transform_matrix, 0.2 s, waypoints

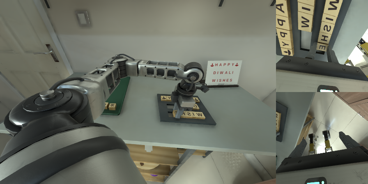R 387 -116 184, 0 0 -100, 0 -100 0, 110. L 425 185 37, 0 0 -100, -68 -73 0, 33. Base. Head 52 37. Camera 94 68 387, 49 63 -61, 79 -62 0
right matrix: 1.000 -0.003 0.000 0.387 -0.003 -1.000 0.000 -0.116 0.000 0.000 -1.000 0.184; gripper: 0.110
left matrix: 0.731 -0.683 -0.002 0.425 -0.683 -0.731 0.001 0.185 -0.003 0.000 -1.000 0.037; gripper: 0.033
base: 0.000 0.000 0.000
head: 0.907 0.651

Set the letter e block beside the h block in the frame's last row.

left matrix: 0.731 -0.683 -0.001 0.426 -0.683 -0.731 0.002 0.184 -0.001 -0.001 -1.000 0.034; gripper: 0.020
